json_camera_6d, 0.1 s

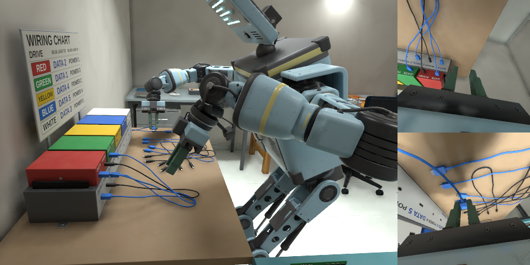R -217 -28 1239, 4 99 -17, 99 -1 16, 16. L -64 78 618, -53 82 23, 10 33 -94, 28. Base. Camera 1288, 5 -94 -34
{"right": {"position": [-0.217, -0.028, 1.239], "rotation": [-0.161, 0.172, 0.972, 0.986, -0.009, 0.165], "gripper": 0.016}, "left": {"position": [-0.064, 0.078, 0.618], "rotation": [0.842, 0.473, 0.260, 0.102, 0.333, -0.937], "gripper": 0.028}, "base": [0.000, 0.000, 0.000]}

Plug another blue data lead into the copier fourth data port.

{"right": {"position": [-0.224, -0.018, 1.213], "rotation": [0.122, 0.184, 0.975, 0.986, 0.091, -0.141], "gripper": 0.000}, "left": {"position": [-0.064, 0.079, 0.618], "rotation": [0.842, 0.473, 0.260, 0.102, 0.333, -0.937], "gripper": 0.028}, "base": [0.000, 0.000, 0.000]}
